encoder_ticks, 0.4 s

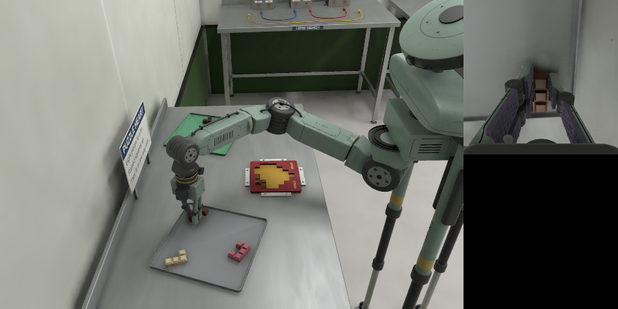R joints 35 103 -88 81 102 -94 -22, 805 65 877, 0 0 -100, 93 -37 0, 18. Torso joints 588. Base. Camera 605 918 1712, 6 -81 -58, -100 -4 -5
2444,3220,1048,2967,3214,977,1798,18,588,0,0,2048

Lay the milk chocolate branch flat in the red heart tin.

2467,3238,1073,2994,3215,977,1838,16,588,0,0,2048
